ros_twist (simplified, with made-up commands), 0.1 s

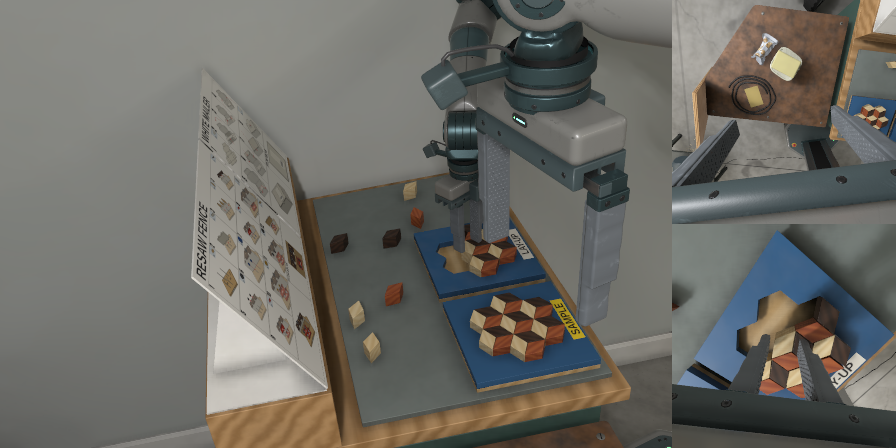R 345 -437 68, 0 0 -100, -97 -25 0, 39. L 647 197 549, 0 0 -100, 0 -100 0, 128. Base. Camera 965 610 955, -26 -79 -56, -91 39 -13

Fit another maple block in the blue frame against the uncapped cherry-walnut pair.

right_twist: {linear: {x: -0.010, y: -0.181, z: 0.026}, angular: {x: 0.00, y: 0.01, z: -0.57}}
right_gripper: {position: 0.039}
left_twist: {linear: {x: 0.000, y: 0.000, z: 0.000}, angular: {x: 0.00, y: 0.00, z: 0.00}}
left_gripper: {position: 0.128}
cmd_vel: {linear: {x: 0.000, y: 0.000}, angular: {z: 0.00}}
